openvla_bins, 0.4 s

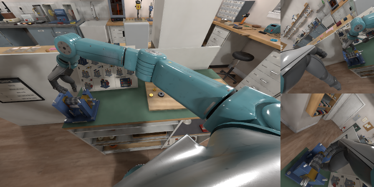R -341 -17 450, 0 68 74, -100 5 -5, 30, tips 15 24 125, 24 69 126, 7 69 126. L -375 -42 120, 0 67 74, 50 64 -58, 96, tips 15 12 123, 21 -106 124, 4 -106 125. Base. Head -30 48. Camera 1384, 0 -67 -74

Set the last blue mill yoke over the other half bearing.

129 120 119 128 128 128 76 128 128 128 128 127 128 128 128 128 128 128 128 128 128 128 255 128 128 128 128 128 128 128 128 128 128 128 128 128 128
